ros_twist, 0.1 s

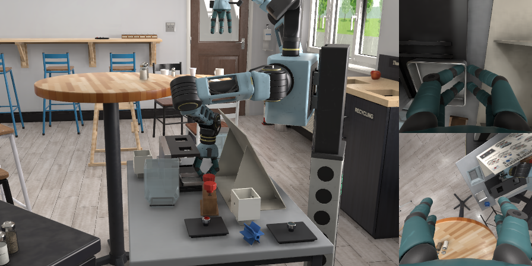R 387 -228 571, 0 0 -100, 0 100 0, 112, tips 19 -66 131, 19 66 131, -19 66 131, -19 -66 131. L 336 108 32, 5 3 -100, -86 -50 -6, 4, tips 19 10 129, 19 -10 131, -19 -10 131, -19 10 130. Base. Camera -195 1634 633, 33 -91 -26, -94 -34 1

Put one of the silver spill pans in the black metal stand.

right_twist: {linear: {x: 0.000, y: 0.000, z: 0.000}, angular: {x: 0.00, y: 0.00, z: 0.00}}
right_gripper: {position: 0.112}
right_thumb: {thumb_x: 0.000, thumb_y: 0.000, thumb_z: 0.000}
right_index: {index_x: 0.000, index_y: 0.000, index_z: 0.000}
right_middle: {middle_x: 0.000, middle_y: 0.000, middle_z: 0.000}
right_ring: {ring_x: 0.000, ring_y: 0.000, ring_z: 0.000}
left_twist: {linear: {x: -0.001, y: -0.005, z: 0.007}, angular: {x: 0.00, y: 0.00, z: 0.00}}
left_gripper: {position: 0.008}
left_thumb: {thumb_x: 0.000, thumb_y: 0.017, thumb_z: 0.006}
left_index: {index_x: 0.000, index_y: -0.013, index_z: 0.000}
left_middle: {middle_x: 0.000, middle_y: -0.013, middle_z: 0.000}
left_ring: {ring_x: 0.000, ring_y: 0.013, ring_z: 0.000}
cmd_vel: {linear: {x: 0.000, y: 0.000}, angular: {z: 0.00}}
